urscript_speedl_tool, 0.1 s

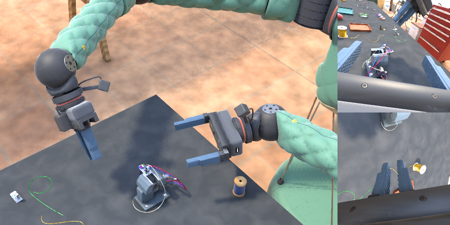R -172 789 710, 35 82 -45, 54 -57 -61, 14. L 37 793 746, -97 11 -22, -22 0 98, 110. Camera 1724, 0 68 73, 100 0 0

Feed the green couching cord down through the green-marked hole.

speedl(in_tool([-0.072, -0.031, -0.004, 0.49, 0.15, -1.22]), a=5) # right
rq_move(223) # right
speedl(in_tool([0.000, -0.001, 0.000, 0.00, 0.00, 0.00]), a=5) # left
rq_move(0) # left
